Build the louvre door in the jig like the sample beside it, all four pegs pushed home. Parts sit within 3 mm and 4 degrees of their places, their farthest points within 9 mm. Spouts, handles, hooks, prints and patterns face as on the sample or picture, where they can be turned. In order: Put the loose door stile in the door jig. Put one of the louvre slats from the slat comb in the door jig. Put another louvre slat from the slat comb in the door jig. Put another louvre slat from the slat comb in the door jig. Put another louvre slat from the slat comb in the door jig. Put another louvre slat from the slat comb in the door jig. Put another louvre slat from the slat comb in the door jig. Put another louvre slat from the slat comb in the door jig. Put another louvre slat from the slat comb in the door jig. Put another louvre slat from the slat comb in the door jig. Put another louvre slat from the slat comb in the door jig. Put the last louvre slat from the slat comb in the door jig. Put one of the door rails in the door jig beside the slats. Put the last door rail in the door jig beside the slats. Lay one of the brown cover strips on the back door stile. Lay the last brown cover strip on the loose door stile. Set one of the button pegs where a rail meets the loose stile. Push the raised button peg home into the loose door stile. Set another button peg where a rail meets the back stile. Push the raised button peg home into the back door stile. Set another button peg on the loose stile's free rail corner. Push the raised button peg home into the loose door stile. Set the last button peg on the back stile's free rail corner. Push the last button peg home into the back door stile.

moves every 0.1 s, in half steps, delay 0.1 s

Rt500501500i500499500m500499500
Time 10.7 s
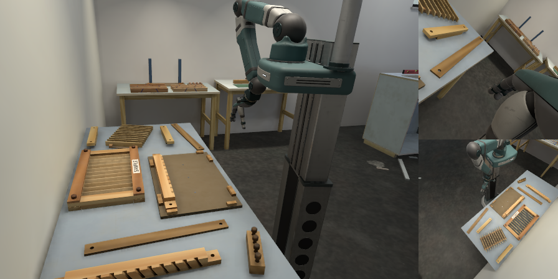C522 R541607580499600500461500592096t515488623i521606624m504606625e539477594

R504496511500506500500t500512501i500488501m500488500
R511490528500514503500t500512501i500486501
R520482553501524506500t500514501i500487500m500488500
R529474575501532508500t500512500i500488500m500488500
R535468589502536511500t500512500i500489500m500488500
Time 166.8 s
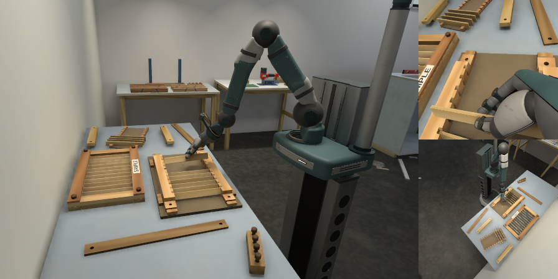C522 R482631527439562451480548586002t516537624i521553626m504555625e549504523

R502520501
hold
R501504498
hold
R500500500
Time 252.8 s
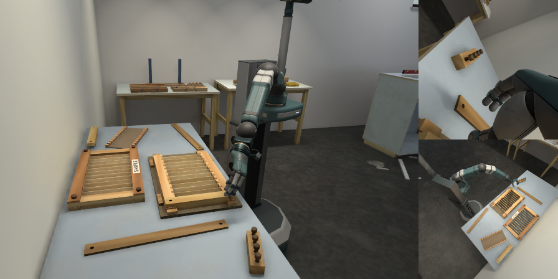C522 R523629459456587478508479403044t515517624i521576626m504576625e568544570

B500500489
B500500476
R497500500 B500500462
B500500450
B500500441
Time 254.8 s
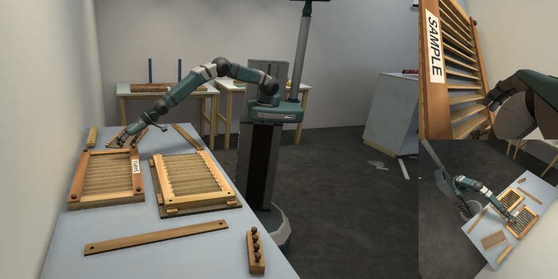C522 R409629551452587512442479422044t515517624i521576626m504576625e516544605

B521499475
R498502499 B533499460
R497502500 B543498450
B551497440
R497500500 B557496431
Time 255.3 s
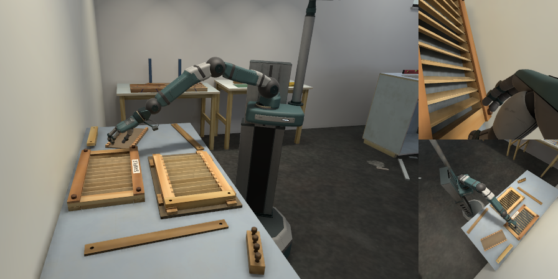C522 R390629565455587520429479433044t515517624i521576626m504576625e507544599

B562496425
R499502502 B564496423
B565495421
B564495421
R499500502 B561496426
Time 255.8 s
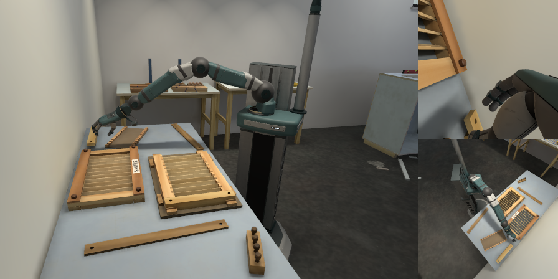C522 R367629589462587531414479453044t515517624i521576626m504576625e487544593

B555496434
R500500500 B548497441
B540498451
R501500498 B530498465
B519499477
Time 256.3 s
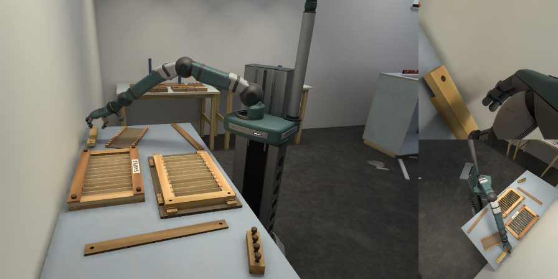C522 R353629611469587538406479471044t515517624i521576626m504576625e472544591

R503496500
R501498498
hold
hold
R498500499
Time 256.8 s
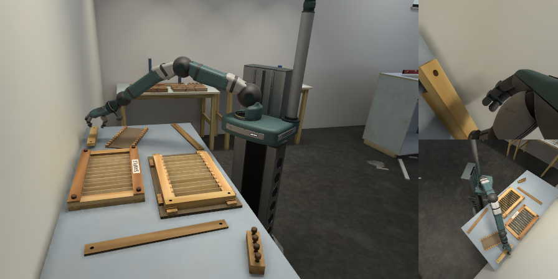C522 R353629611469587538406479472044t515517624i521576626m504576625e471544590

hold
hold
hold
hold
hold
R489512504t500498500i500503500m500503500
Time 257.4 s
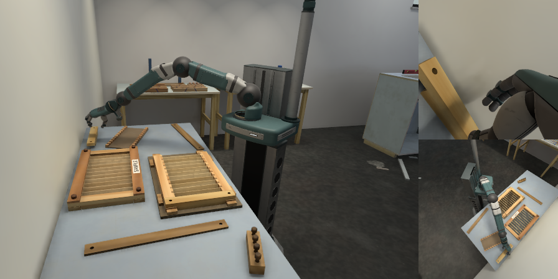C522 R353629612469587538406479472044t515517624i521576626m504576625e471544591

R477528510
R464548515
R461556515
R473554512
R488546506
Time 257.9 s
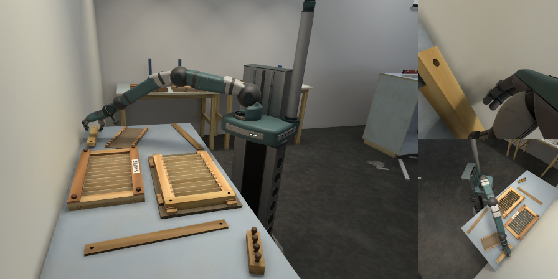C522 R346639615470587538406480472049t515515624i521579626m504579625e467562592

R497536500
R500530500
R500518500500500500500
hold
hold
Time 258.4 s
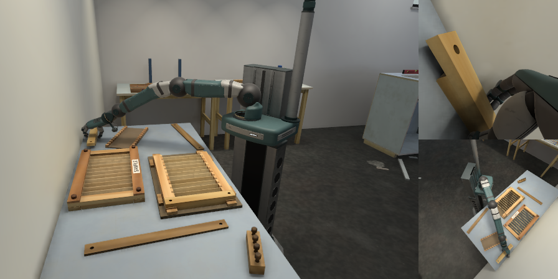C522 R345646615470587539406479472049t515515624i521579626m504579625e467569592

Rt500506500i500494500m500495500
hold
Ri500493500m500495500
Rt500504500i500493500m500495500
Rt500504500i500493500m500495500
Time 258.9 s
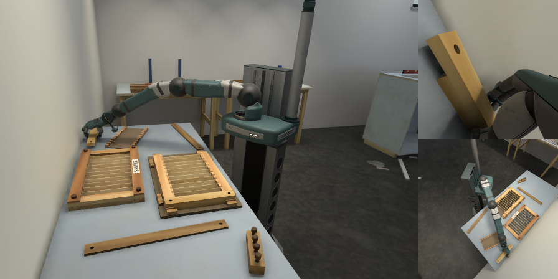C522 R345646615470587539406479472037t515520624i521571626m504573626e467569592

Rt500501500i500497500m500499500
Rt501511498i500493498m500498499
Rt502522495i500487496m500494498
R500498500t503529491i499482494m500491497
R500486500t503527492
R500468500t503528491i499480494m500490497
